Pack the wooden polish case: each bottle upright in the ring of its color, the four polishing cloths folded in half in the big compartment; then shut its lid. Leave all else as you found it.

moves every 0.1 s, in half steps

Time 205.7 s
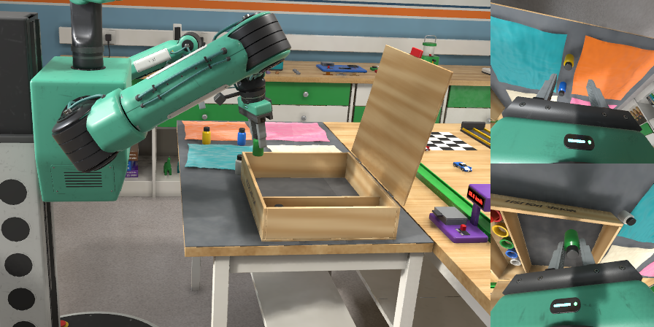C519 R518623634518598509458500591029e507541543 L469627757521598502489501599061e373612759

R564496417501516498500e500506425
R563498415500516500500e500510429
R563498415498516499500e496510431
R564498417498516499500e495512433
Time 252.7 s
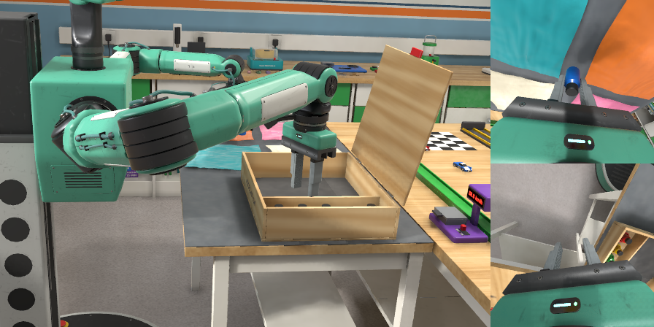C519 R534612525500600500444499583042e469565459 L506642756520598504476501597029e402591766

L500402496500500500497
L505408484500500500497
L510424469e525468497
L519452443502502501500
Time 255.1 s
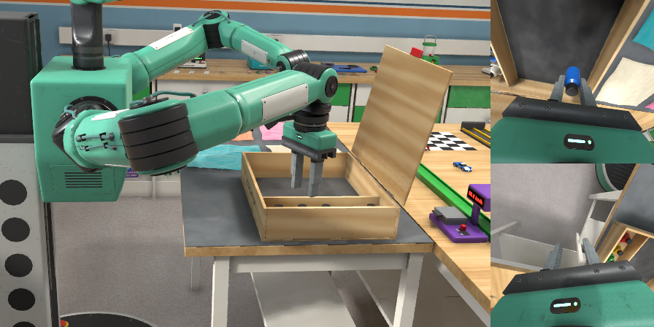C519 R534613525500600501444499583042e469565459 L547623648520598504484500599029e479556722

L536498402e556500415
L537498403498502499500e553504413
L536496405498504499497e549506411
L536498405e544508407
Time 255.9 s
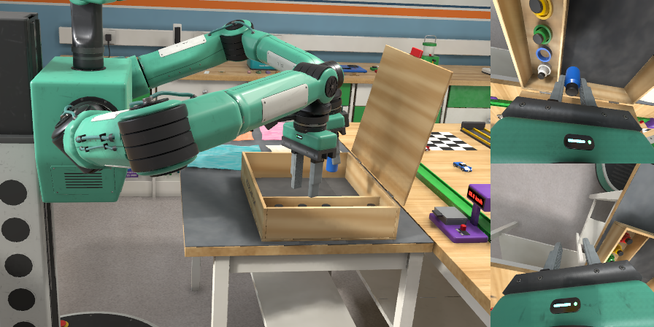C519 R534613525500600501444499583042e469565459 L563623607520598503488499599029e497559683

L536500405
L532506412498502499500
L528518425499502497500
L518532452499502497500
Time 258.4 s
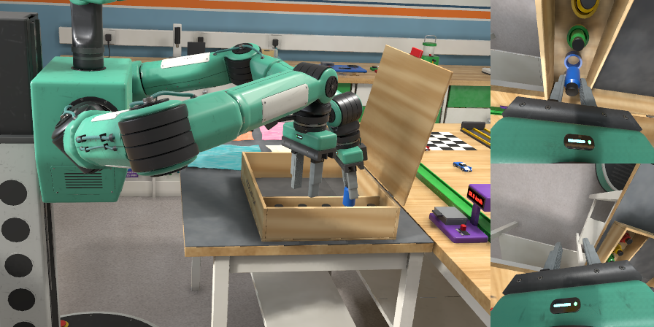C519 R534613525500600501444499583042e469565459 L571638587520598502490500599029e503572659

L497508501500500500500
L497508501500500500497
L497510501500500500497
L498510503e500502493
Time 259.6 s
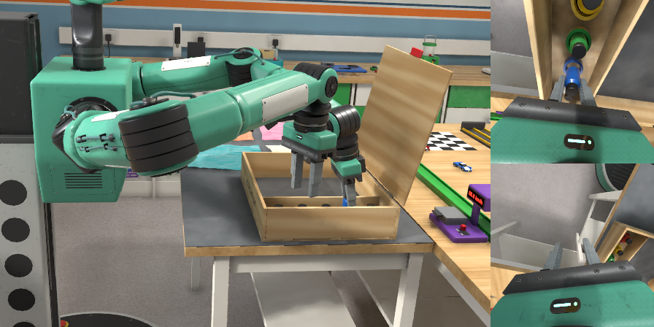C519 R534613525500600501444499583042e469565459 L571645587520598502490500599029e503575659

L499510502500500500500
L499510502500500500497
L497510501500500500497
L496508502
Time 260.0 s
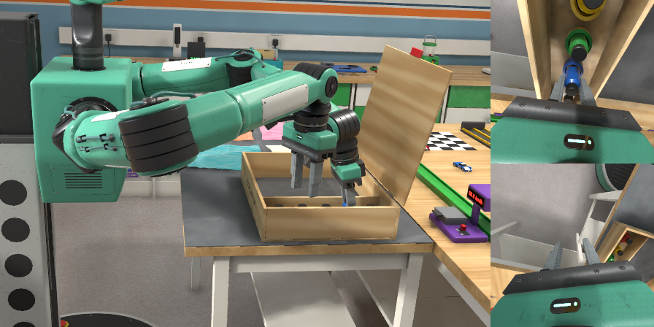C519 R534613525500600501444499583042e469565459 L571648587520598502490500599029e503576659

L497508501500500500497
L499510502500500500497
L497510501500500500497
L496510502500500500497
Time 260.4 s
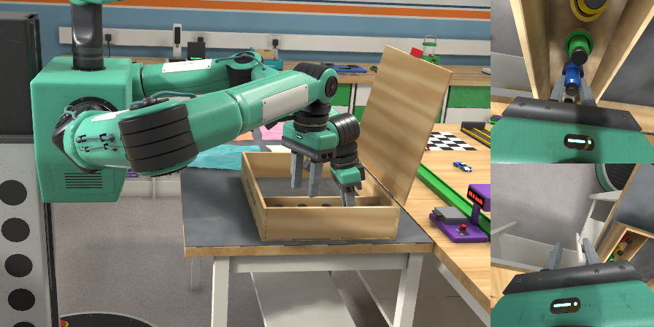C519 R534613525500600501444499583042e469565459 L571650587520598502490500599029e504577658

L496510502500500500497
L499510502500500500497
L499508502
L499508502
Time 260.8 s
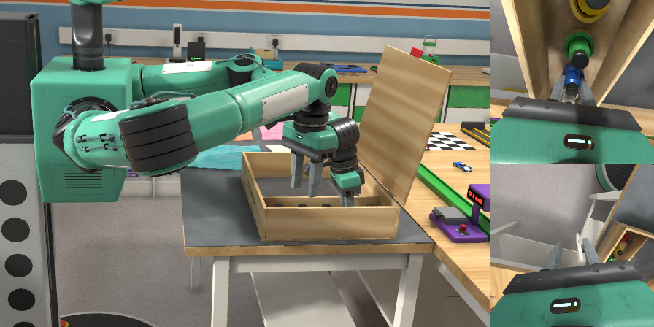C519 R534613525500600501444499583042e469565459 L571653587520598502490500599029e504579658

L498510503
L499498502
hold
L497498501
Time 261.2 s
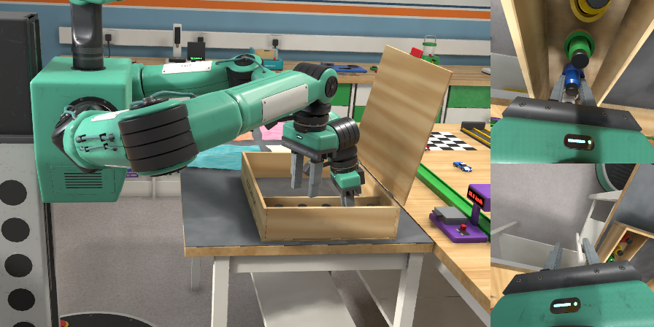C519 R534613525500600501444499583042e469565459 L571653587520598502490500599029e504579658

hold
L496498502500500500497
L498498503500500500497
L499498502500500500513
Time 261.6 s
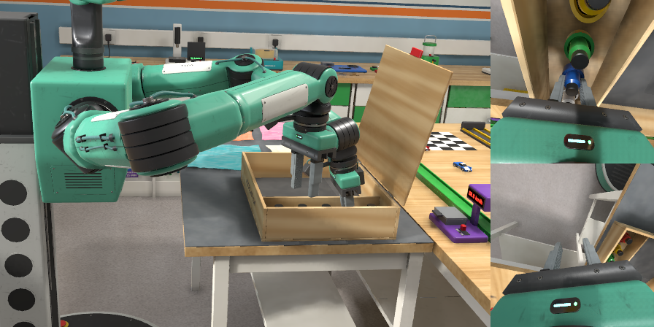C519 R534613525500600501444499583042e469565459 L571653587520598502490500599029e504579658

hold
hold
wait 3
R496498502500504500500 L496484502
R493500503500510500500 L496468502
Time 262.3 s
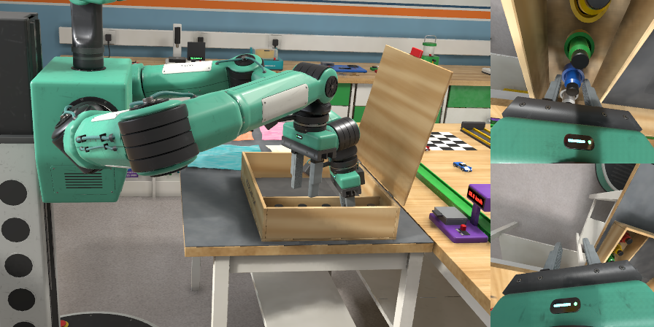C519 R534613525499600501445499583042e469565459 L571652587520598503490499599042e504578658

R490500505500518500500 L498450503
R487500506500524500500 L497438501
R485502505500528500500 L497422501
R482504505500532500500 L495412504498498499500
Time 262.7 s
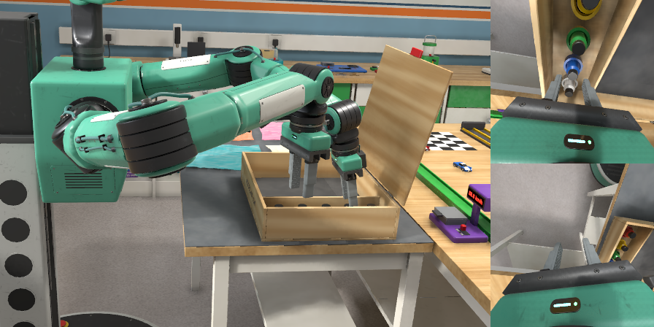C519 R532613526499600501459499591042e468566458 L571640587520598502490500599042e503572659

R481504507500536500500 L486418515498494499500
R481502507500536500500 L475436529499488502500
R481502507498536499500e496494500 L461462546498480503500
R483504508498536499500e496494500 L448482560495472504503
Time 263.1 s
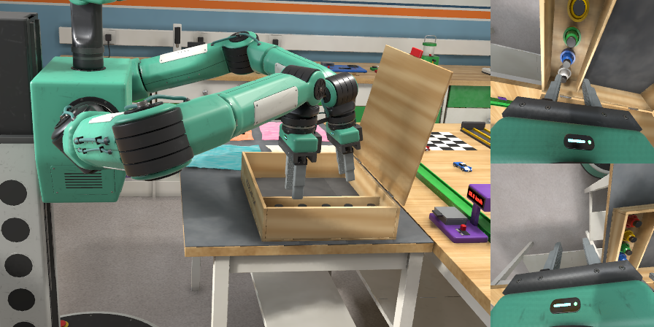C519 R528615527500600500484500599042e467566457 L566626592519598503481501598042e501564666

R483502508500536500500e497500498 L441494571495468504500
R480504509500536500500e497500498 L440498573494468506500
R480504513500536500500 L438500572494468506500
R478506527500536500500 L438500572494468506500e474478578
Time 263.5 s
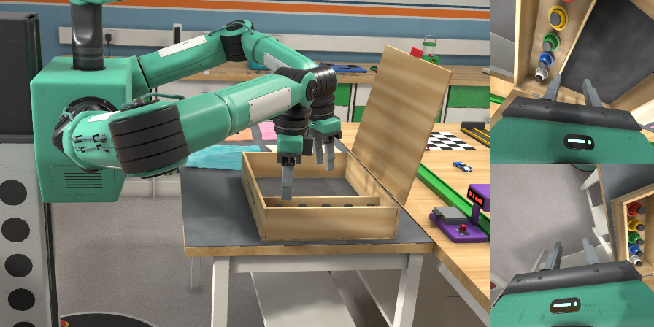C519 R525616529500600500511500599042e466565457 L554626607516599503459504591045e497558684

R475506551502536501500 L437500574494466506500
R469508575502534501503 L439500575494466506503
R468508591503534502500e545458545 L440500573494468506500
R467510597503536502500e548452551 L438500572494468506504
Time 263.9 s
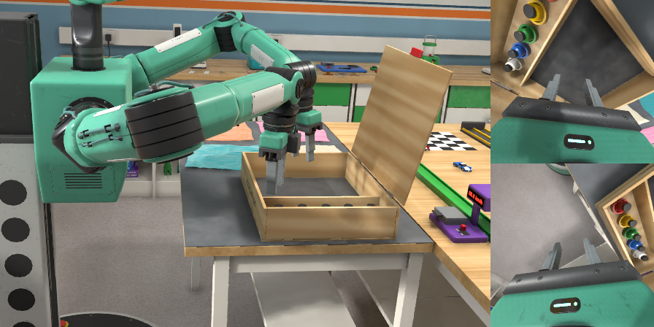C519 R519618543499600501536500593045e472560463 L542626622512599502439506579048e490554701

R466510599503536502500e551454558 L438498572495468504500
R465510601503536502500e553456566 L438498572495468504500
R467510602503536502500e552456571 L439498570494468506500
R467510602503536502504e551458577 L439500570496466507500
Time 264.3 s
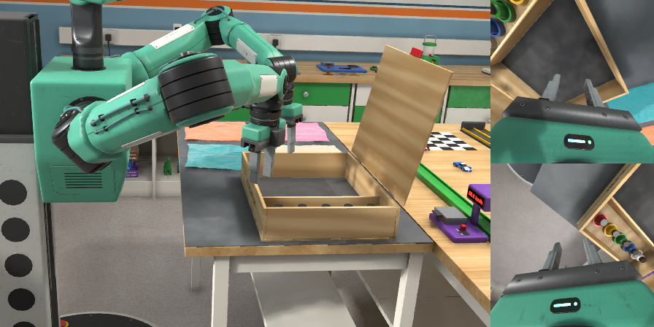C519 R513620563498600502559499581045e483550476 L529626637509600500422507562049e481552717

R466510599503536502500e549460583 L438500572496466507500
R466510599503536502500e546462588 L438498572494468506503
R466510599504536500500e542464595 L439498570495468504500
R465510601504536500500e538466597 L441498571495468504500
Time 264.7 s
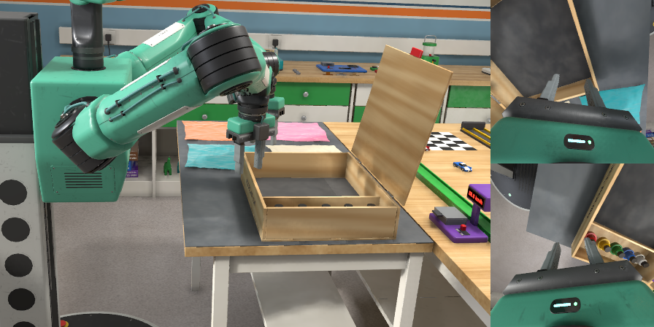C519 R506623584498600504578499562049e492541495 L517626652505600498409506541052e468552732

R466510599503536502500e533468601 L440498569494468506500
R467510597503536502504e527470604 L440498569494468506500
R467510597503536502500e521474605 L439500570497468505500
R467508597503536502500e515476607 L440498569497468505503
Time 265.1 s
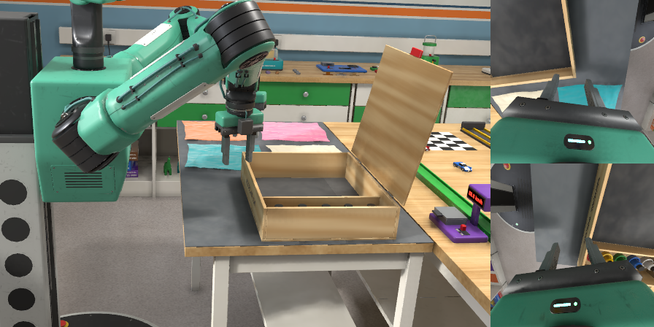C519 R500625605499600506592499540053e498534517 L505626667503600495402504518052e452556746

R467510597503536502500e509480610 L440500569495468504500
R469510594503534502500e504482606 L441502567495472504500
R471508583502530501500e500488594 L448506560497480505500
R476506568502526501500e497492576 L459508550498488503500
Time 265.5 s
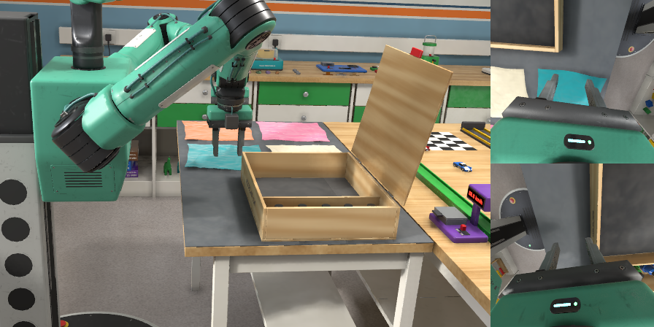C519 R494627625499600507599500516053e499529539 L493627681501600492400501498055e434564757

R482506548503520502500e495496556 L472508537
R486504534503514499500e497498538 L480506525502498501500
R492500516e499500521 L490502512
R497498505502502501500e500502507
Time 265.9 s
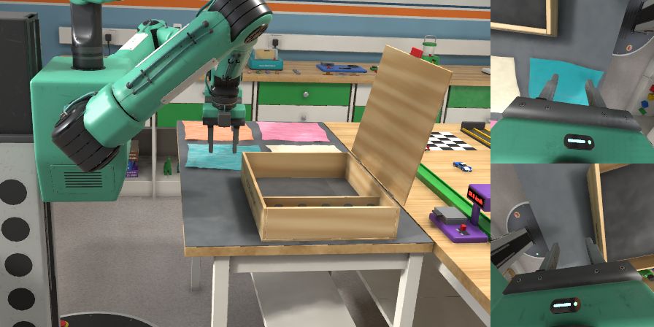C519 R491629634500600508600500505053e498528548 L489629688501600492400500495055e426569761

R499498497502500501500e502502501 L498498499
hold
hold
hold
hold
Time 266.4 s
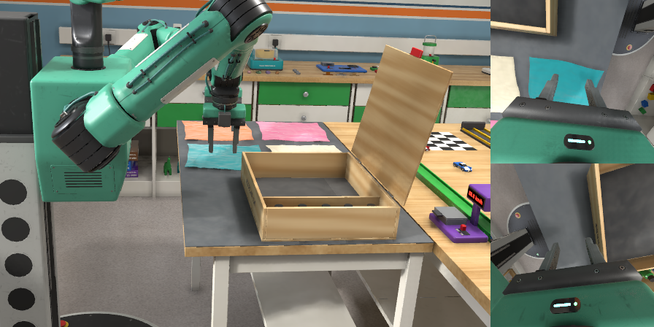C519 R491628634500600509600500505053e498528548 L488629688500600492400500495055e426569761

L499498494
hold
L500498496
L499498497
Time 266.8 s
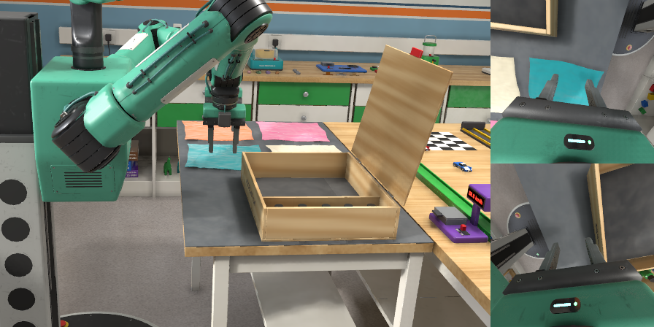C519 R491628634499600509600500505053e498528548 L489629687500600492400500495055e426569761

hold
hold
B500503500
B502512500
B504526500
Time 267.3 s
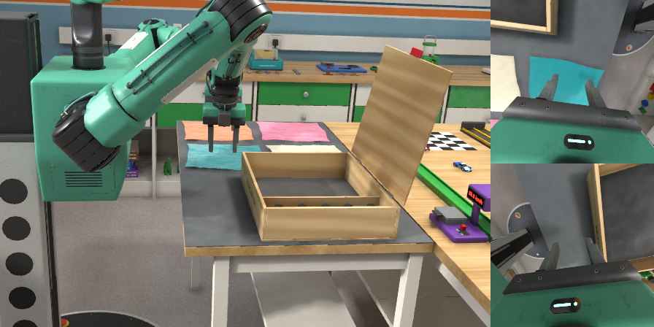C519 R491628636500600509600500505053e498528550 L489628690500600492400500495055e426569763

B506539500
B507550500
B509558500
B509562500
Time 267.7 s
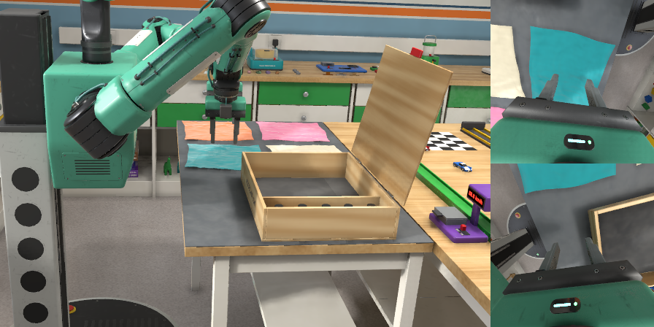C519 R492628659500600509600500505053e498528570 L489629712500600492400500495055e427569782

B509563500
B509560500
B508555500
B507546501
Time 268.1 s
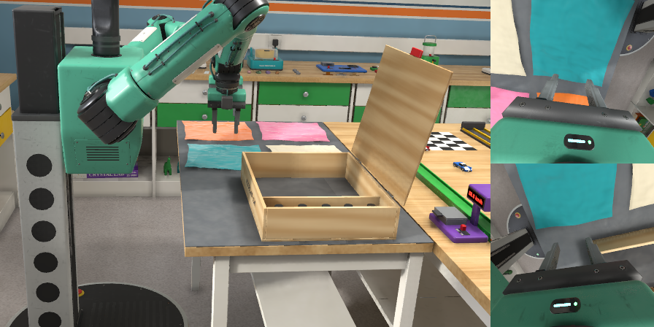C519 R492629684499600508600500505053e498528595 L489629738500600492400500495055e427569808

B505535501
B503522500
R499498494 B501509500
hold
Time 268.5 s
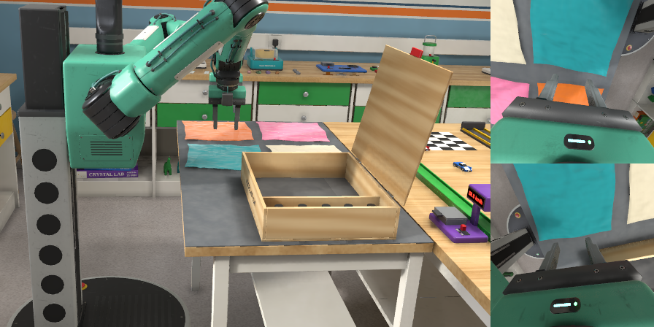C519 R492628692500600508600500505053e498528605 L489629745500600492400500495055e427568818

hold
hold
hold
hold
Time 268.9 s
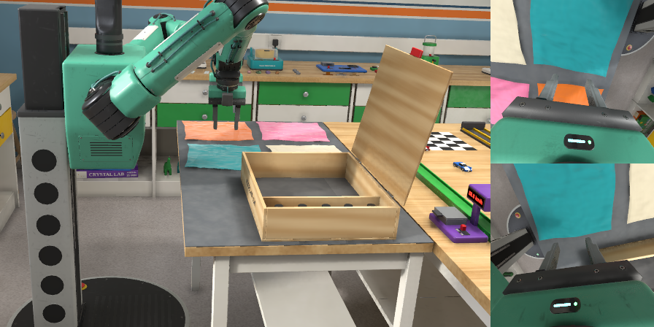C519 R492629692499600509600500505053e498528606 L489629745500600492400500495055e427569818

hold
hold
R498508496 L498508499
R498520496 L498520499
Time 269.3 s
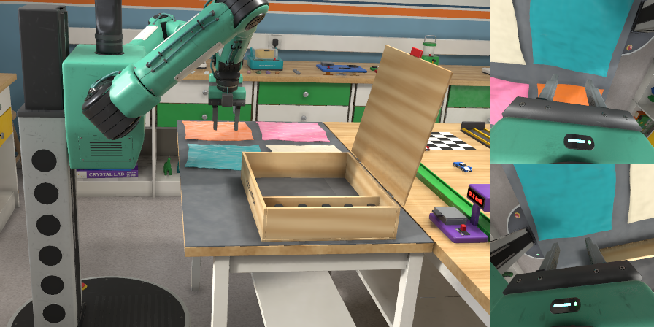C519 R492630691500600509600500505053e498528606 L489630745500600492400500495055e427569818

R499532494 L497532498
R501542491500498500500 L497540498500498500500
R500554488 L496554500
R500564488 L496564500
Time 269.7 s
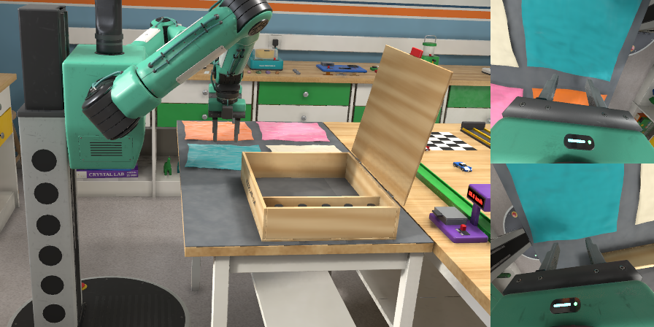C519 R492640690499600508600500506053e501532608 L489640745500600492400500494055e428572819

R499568490 L496568500
R498568492e514524530 L497566498498498499500
R497560493e510522530 L498558499e510528504
R498548496e510520525 L498548499
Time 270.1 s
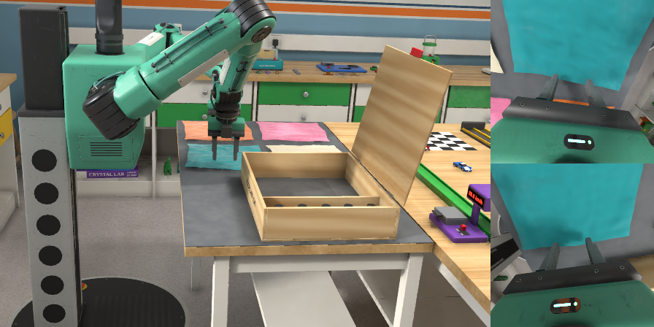C519 R492654688499600508600500506053e504537615 L488654746500600491400500493055e430577820

R499536497e509518520 L498534499
R499526497e508514514 L499522497
Re505508508 L498512499
R498502499
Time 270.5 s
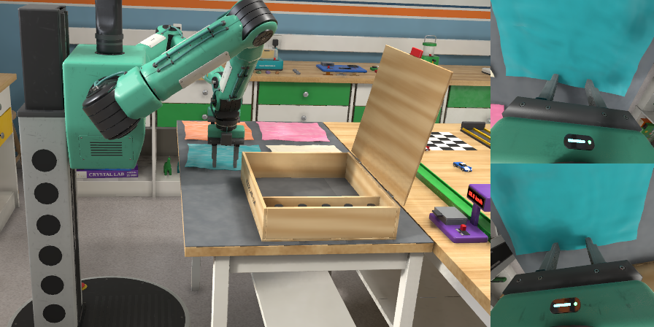C519 R492658688499600508600500506053e505539618 L488658746500600491400500493055e431579820

hold
hold
L499498497
R498500499 L499500497
R498502499 L499502497
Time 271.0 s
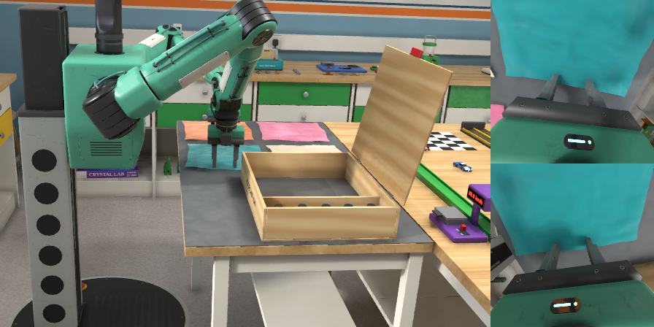C519 R492659689500600508600500506053e505539618 L488659745501600491400500493055e431579820

R498504499 L498502499
R498504499 L497502498
R498504499 L498504496
R498504499 L499504497
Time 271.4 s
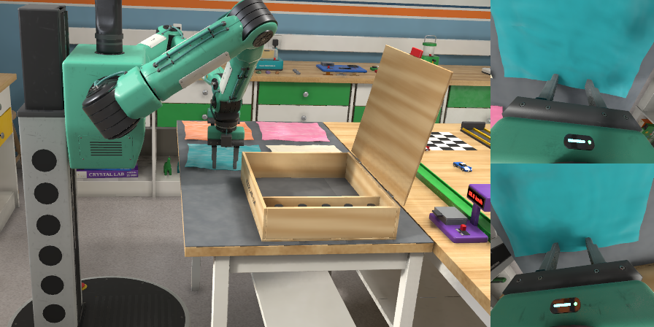C519 R492660689500600508600500506053e505540619 L488660745500600491400500493055e431580820

R499504497 L499504497
R499504497
hold
R498504499502498501496 L499502497500500500493
hold
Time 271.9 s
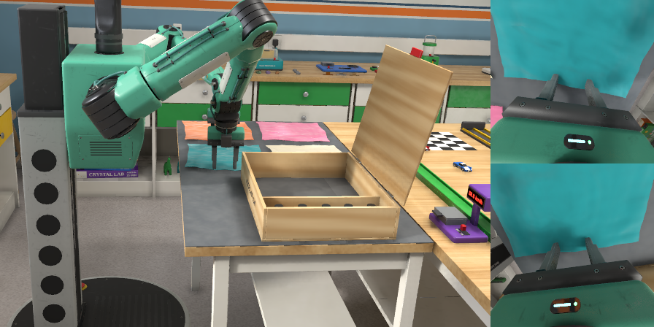C519 R492660689499600509600500507050e505540619 L488660745500600492400500494054e432579819

R499504497500500500500
hold
R497504498500500500493 L498502499500500500495
hold
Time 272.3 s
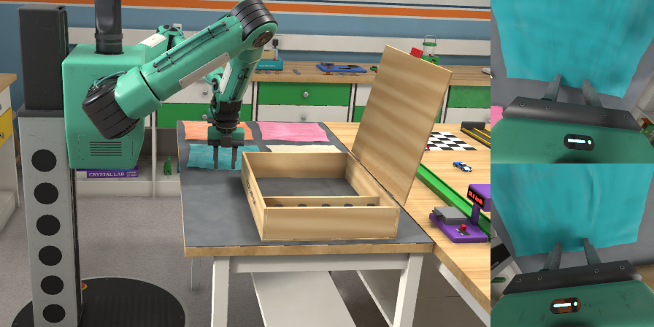C519 R492660689499600509600500507043e505540619 L488660745500600492400500493044e432579819

R499502497500500500496 L498504499500500500494
hold
R499504497500500500493 L498502499500500500495
hold
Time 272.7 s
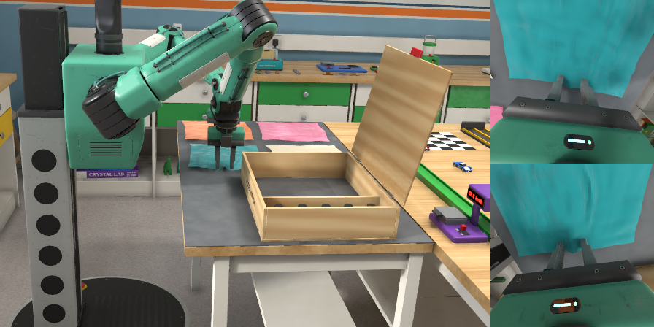C519 R492660689499600509600500507033e505540619 L488660745500600492400500494034e432579819

R499504497500500500495 L498502499500500500494
L498504499
R497504498500500500494 L498504499498500499495
L498502499
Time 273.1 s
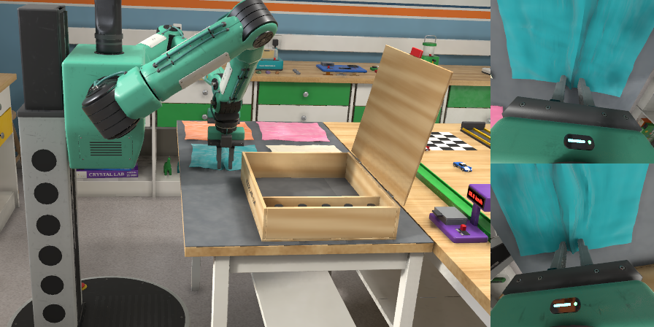C519 R492660689499600509600500507024e505540619 L488660745501600491400500494024e432580819

R498502499500500500495 L498502499500500500494
R499504497
R499504497500500500494 L499504497500500500495
hold
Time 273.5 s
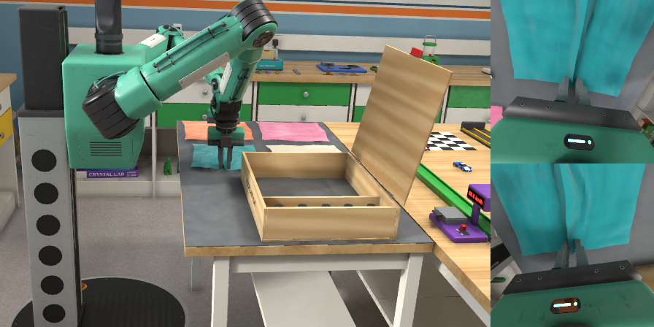C519 R492660689499600509600500507014e505540619 L488660745501600491400500493015e432580819

R498504499500500500493 L498502499500500500493
R498504499500500500493 L498502499500500500493
R499504497500500500495
L498504499
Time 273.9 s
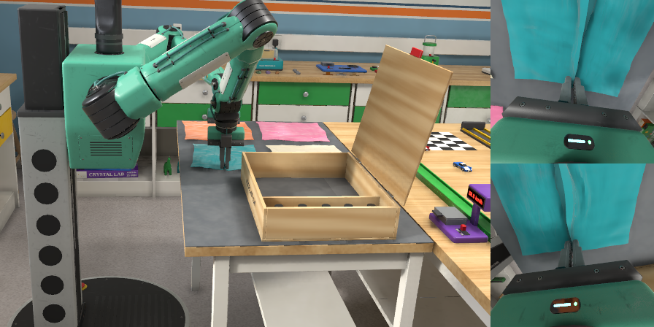C519 R492660689499600508600500507003e505540619 L488660745501600491400500493006e432580819

R499502497
hold
R499504497 L498502499
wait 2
L498504499
L498504499500500500495
hold
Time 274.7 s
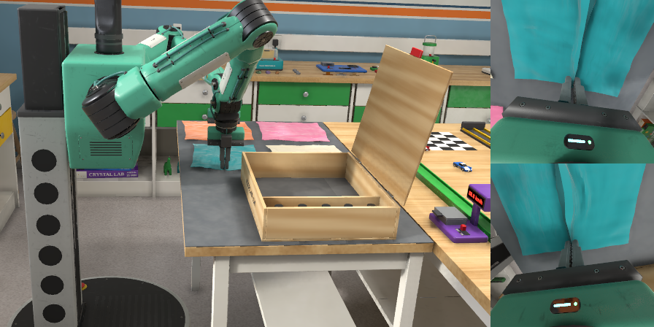C519 R492660689499600509600500507003e505540619 L488660745501600491400500493005e432580819

hold
hold
L497502498
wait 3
R499492497 L497492498
R499478497 L497480498
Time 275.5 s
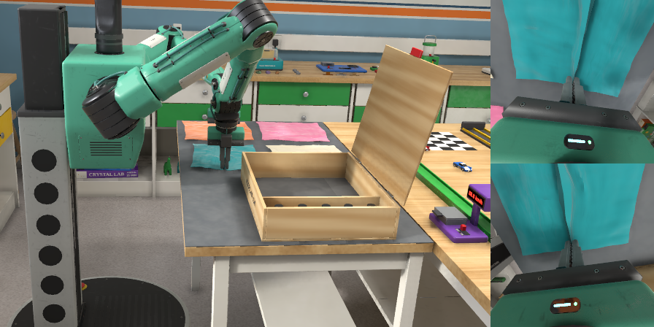C519 R492659689499600508600500507002e505540618 L488659745501600491400500493003e431580820

R497460498 L498462499
R497446498 L498446499
R499432497500502500500 L497430498
R499422497 L497422498
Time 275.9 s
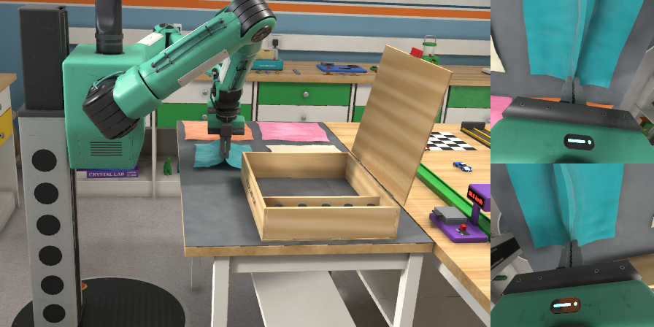C519 R492649689500600509600500506002e503536613 L488649745501600491400500493003e429578820

R499416497 L499416497e489474498
R499416497 L499416497e493470496
R499416497 L498416499
R498418496e480474468 L498416499
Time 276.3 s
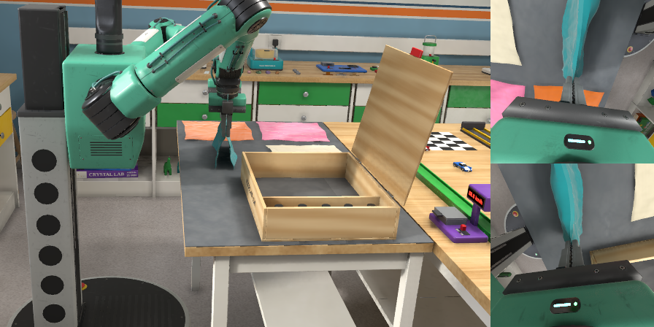C519 R492631689499600509600500506002e500530604 L488631745501600491400500493003e426572819

R499418497e479476470 L498418499
R499418497e480478471 L499418497
R501424491 L501422491
R505434482 L505432482
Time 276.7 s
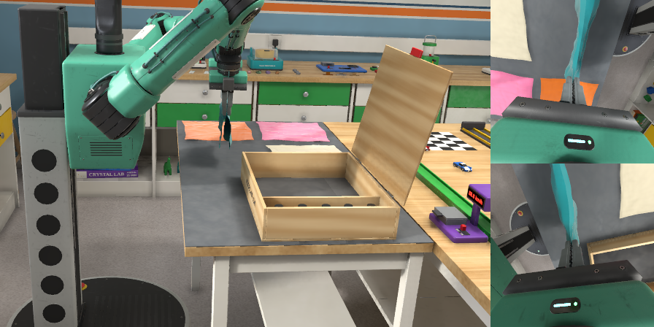C519 R492615688499600509600500506002e495524597 L488614745501600491400500493003e426567818

R514452464500498500500 L512452465
R521472445 L520472446e549454472
R528488430 L525488431500498500500e560452465
R529494424 L526494424e566454459
